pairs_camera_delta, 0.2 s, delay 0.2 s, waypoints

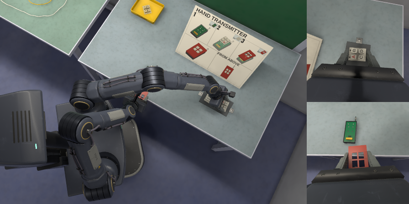R -67 -33 1315, 26 -39 88, 91 41 -8, 56. L 381 14 1340, 52 43 74, -44 88 -20, 55. Base. Camera 1348, 0 -21 -98

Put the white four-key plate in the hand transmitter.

R: position x=+0 y=+0 z=+1 grip=-10 | L: position x=+0 y=+0 z=+2 rotation rx=+0.6 ry=+0.1 rz=-0.6 grip=-39 | base forward=+0 left=+0 turn_left=-0.1
